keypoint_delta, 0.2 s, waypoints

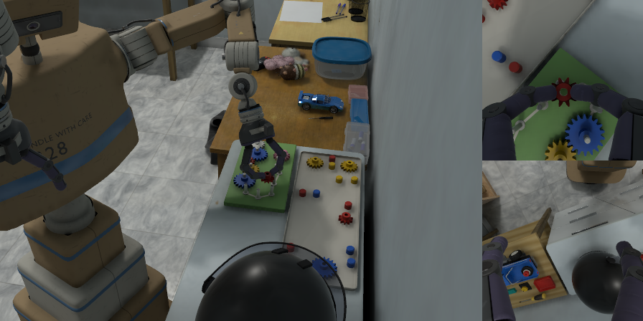R -326 499 547, 0 100 0, 57 0 83, 126, tips 0 -74 146, 0 74 147. L 67 789 978, 27 84 -46, -87 0 -50, 13, tips 0 16 129, 0 -13 130. Base. Camera 856, 0 60 80, 100 0 0

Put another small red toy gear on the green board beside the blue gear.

R500500500500500500500499500 L462505501501500504481501488t500493497i500512494 B500500500
